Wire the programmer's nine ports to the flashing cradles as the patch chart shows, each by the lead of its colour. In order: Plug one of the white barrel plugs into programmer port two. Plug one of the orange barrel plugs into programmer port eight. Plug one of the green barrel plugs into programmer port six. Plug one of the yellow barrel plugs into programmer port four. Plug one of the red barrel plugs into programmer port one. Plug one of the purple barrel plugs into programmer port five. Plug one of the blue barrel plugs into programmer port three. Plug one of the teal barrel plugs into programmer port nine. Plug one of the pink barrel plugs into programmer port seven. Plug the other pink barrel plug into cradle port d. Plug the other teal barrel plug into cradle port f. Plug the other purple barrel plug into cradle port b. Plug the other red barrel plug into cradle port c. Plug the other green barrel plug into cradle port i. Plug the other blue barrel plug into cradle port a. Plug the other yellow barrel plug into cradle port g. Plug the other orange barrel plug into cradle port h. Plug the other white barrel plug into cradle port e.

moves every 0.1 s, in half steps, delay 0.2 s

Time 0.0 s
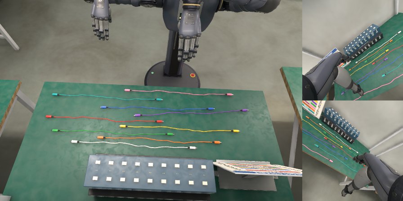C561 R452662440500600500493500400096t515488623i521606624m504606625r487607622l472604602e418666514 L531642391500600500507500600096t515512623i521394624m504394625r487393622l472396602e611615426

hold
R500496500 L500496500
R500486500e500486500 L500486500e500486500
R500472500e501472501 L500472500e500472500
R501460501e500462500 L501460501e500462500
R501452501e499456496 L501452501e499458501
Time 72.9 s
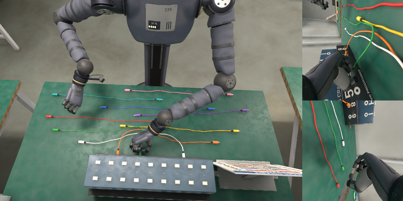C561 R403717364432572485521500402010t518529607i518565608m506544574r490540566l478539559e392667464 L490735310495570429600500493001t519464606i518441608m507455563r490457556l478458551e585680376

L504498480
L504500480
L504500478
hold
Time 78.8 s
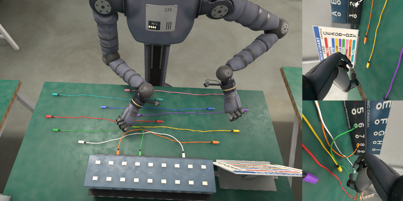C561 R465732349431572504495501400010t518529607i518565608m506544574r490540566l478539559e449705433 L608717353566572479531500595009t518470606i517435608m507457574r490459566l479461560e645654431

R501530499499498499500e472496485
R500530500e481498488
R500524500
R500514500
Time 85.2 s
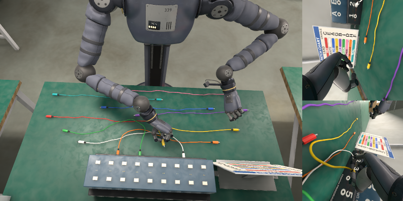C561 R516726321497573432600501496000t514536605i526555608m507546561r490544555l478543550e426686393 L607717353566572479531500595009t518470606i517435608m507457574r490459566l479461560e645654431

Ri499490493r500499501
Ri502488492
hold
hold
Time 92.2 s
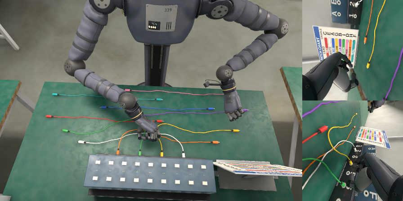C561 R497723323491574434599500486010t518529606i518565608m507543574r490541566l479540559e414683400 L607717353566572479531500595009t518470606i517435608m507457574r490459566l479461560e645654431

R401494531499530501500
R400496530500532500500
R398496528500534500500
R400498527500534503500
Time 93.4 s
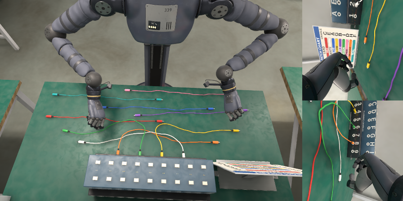C561 R430721342447573457564500423010t518529606i518565608m507543574r490541566l479539560e388669439 L608717353566572479531500595009t518470606i517435608m507457574r490459566l479461560e645654431

R400504527499536501500
R398506528499534501500
R398506528501534501500
R398506528501534501500e487466515
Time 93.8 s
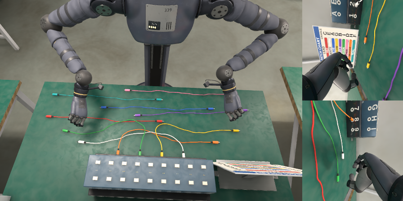C561 R407722348437573472541500409010t518529606i518565608m507543574r490541566l479539560e384663446 L608717353566572479531500595009t518470606i517435608m507457574r490459566l479461560e645654431

R398508528499534501500e488468514
R398510531499532501500e491474514
R401510531501530501500
R410508529501524501500
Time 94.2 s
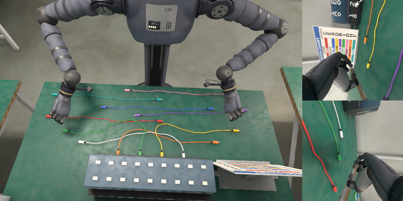C561 R385724355432573488517500401010t518529606i518565608m507543574r490541566l479539560e381655450 L607717353566572479531500595009t518470606i517435608m507457574r490459566l479461560e645654432

R421506524500520503500
R440506520499516501500
R460506515500510500500
R480504508
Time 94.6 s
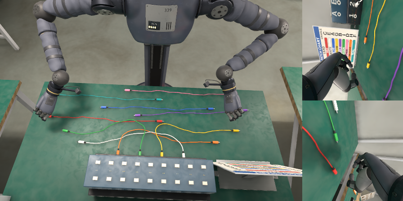C561 R366725361431572500499500400010t518529606i518565608m507543574r490541566l479539560e380651452 L607717353566572479531500595009t518470606i517435608m507457574r490459566l479461560e645654431

R494500503501502501500
hold
hold
R508516500
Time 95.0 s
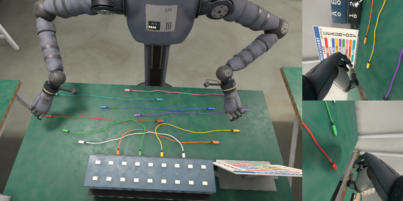C561 R362726362431572503496500400010t518529606i518565608m507543574r490541566l479539560e380650453 L607717353566572479531500595009t518470606i517435608m507457574r490459566l479461560e645654431

R516532499
R518546499
R518550499500498500500
R513546502
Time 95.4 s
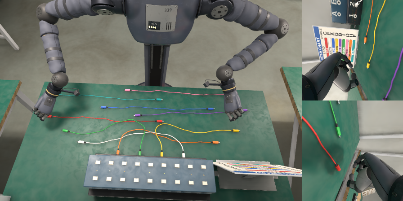C561 R364730362431572503496501400010t518529606i518565608m507543574r490541566l479539560e382654453 L607717353566572479531500595009t518470606i517435608m507457574r490459566l479461560e645654431

R507536502
R503532500e513522496
R500530500e510518496
R500524500
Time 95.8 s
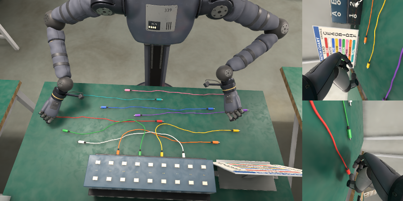C561 R367740362431572503497501400010t518529606i518565608m507543574r490541566l479539560e386663454 L607717353566572479531500595009t518470606i517435608m507457574r490459566l479461560e645654431

R503518500
L500500500
hold
Rt500500501
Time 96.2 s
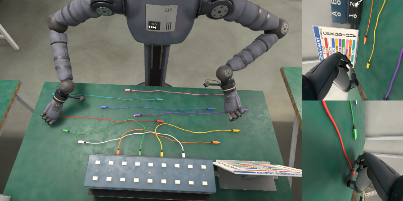C561 R367744362430572503497500400010t517529606i518564607m507543574r490541566l479539560e388667453 L608717353566572479531500595009t518470606i517435608m507457574r490459566l479461560e645654431

hold
R499506501t500504501i500496501
R499510501500500500500t500505500
R499514501i501495500
R498518504i501495500
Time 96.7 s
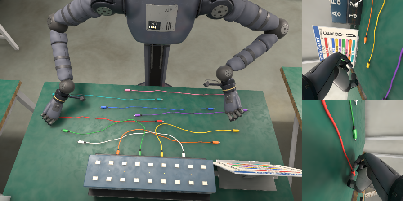C561 R367744362431572502497500400008t517531606i518563608m507543574r490541566l479539560e388667453 L608717353566572479531500595009t518470606i517435608m507457574r490459566l479461560e645654431

R500520506
R501522507t501501501i500496501
Rt501499501i500496501
R501524510t501498501i500500501
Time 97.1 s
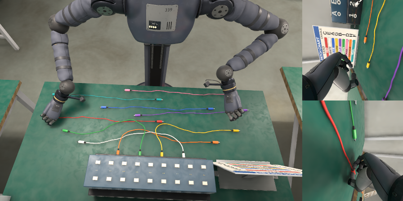C561 R367744361430571501497499400003t516534606i518560607m507543574r490541566l479539560e389668453 L608717353566572478531500595009t518470606i517435608m507457574r490459566l479461560e645654432

Rt502506497i501493497m500500499r500500498l500500499
Rt503515492i503486492m500500497r500500497l501500497
Rt504520488i504480488
Rm500500497r500500497l501501497
Rm500500497r500500497l501500497
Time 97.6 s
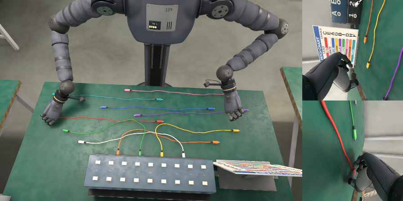C561 R366744361430571501497498400001t517535605i518560606m507544573r490541565l479539559e389668453 L608717353566572478531500595009t518470606i517435608m507457574r490459566l479461560e645654431

Rt503519488m500500497
Rm500500497r500500497l500500498
R497504500500500500500
R498510504501500499500t504519488m500500497r500500497l500500498
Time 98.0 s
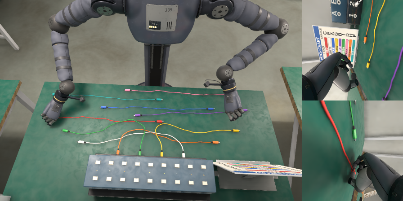C561 R366744361430571501497498400001t517536605i518560606m507544569r490540561l480539555e389668453 L608717353566572478531500595009t518470606i517435608m507457574r490459566l479461560e645654431

R501516510504500499500
R502512511t504520487m500500497r499501498l500501498
R504506510
R508490506
